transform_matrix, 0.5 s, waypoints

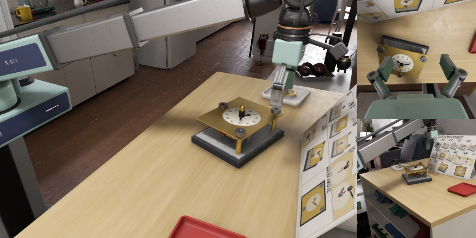R 892 199 195, 0 0 -100, 0 -100 0, 96. Base. Camera 996 -443 489, -44 75 -50, 87 50 -1
matrix: 1.000 0.000 0.000 0.892 0.000 -1.000 0.000 0.199 0.000 0.000 -1.000 0.195; gripper: 0.096
base: 0.000 0.000 0.000

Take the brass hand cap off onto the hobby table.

matrix: 0.836 -0.548 0.000 0.845 -0.548 -0.836 0.000 0.226 0.000 0.000 -1.000 0.195; gripper: 0.056
